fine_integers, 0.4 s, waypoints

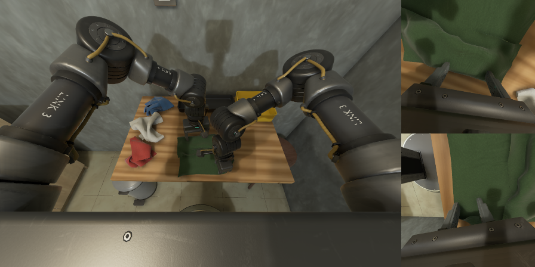R 351 -82 13, 0 0 -100, 97 24 0, 40. L 496 20 36, 0 0 -100, -19 98 0, 84. Base. Head 0 55. Camera 122 0 602, 57 0 -82, 0 -100 0
35135,-8171,1319,-19338,-24690,-11,4000,49629,1970,3627,2990,-31263,13,8375,0,0,0,7,9609

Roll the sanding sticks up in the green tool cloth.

35135,-8214,1104,-19344,-24676,-21,4000,49639,1955,2805,3035,-31281,27,8375,1,0,1,13,9607
